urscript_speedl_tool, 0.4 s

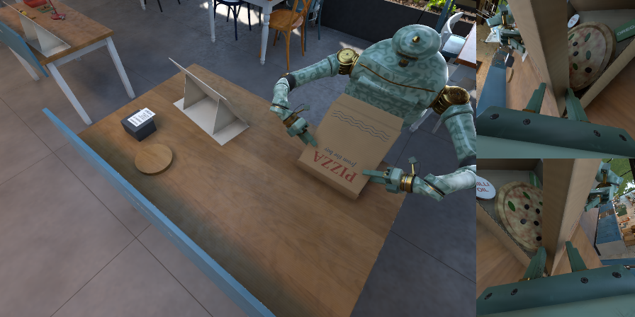R 320 810 682, 66 51 -55, 15 -81 -57, 39. L 515 812 521, -66 51 55, 58 81 -5, 38. Base. Camera 924, 0 80 60, 100 0 0

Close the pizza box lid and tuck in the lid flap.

speedl(in_tool([0.019, -0.051, 0.022, 0.00, 0.01, -0.01]), a=5) # right
rq_move(175) # right
speedl(in_tool([0.019, 0.051, 0.020, -0.01, -0.01, 0.00]), a=5) # left
rq_move(174) # left
set_base([0.000, 0.000, 0.000])
